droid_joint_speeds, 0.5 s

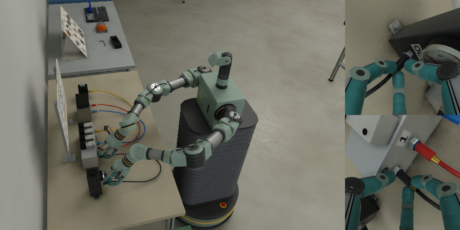R joints 94 -15 -104 40 -129 75 43, 707 116 68, 60 0 -80, -80 0 -60, 22, tips 0 -20 147, 12 16 148, -8 15 147. L joints 103 41 -116 84 -126 53 42, 704 293 68, 65 -1 -76, 76 0 65, 12, tips 0 11 144, 10 -12 147, -9 -12 147. Torso joints 298. Base. Camera 727 1285 1400, -24 -70 -67, -96 27 6

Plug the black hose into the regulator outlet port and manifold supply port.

[0.09, 0.14, -0.06, 0.51, -0.12, 0.11, 0.34, 1.00, 0.000, 0.000, 0.000, 0.000, 0.000, 0.000, 0.000, 0.000, 0.000, 0.07, 0.11, -0.07, 0.30, -0.20, 0.04, 0.24, 1.00, 0.000, 0.000, 0.000, 0.000, 0.000, 0.000, 0.000, 0.000, 0.000, 0.001, 0.003, 0.000, -0.005]
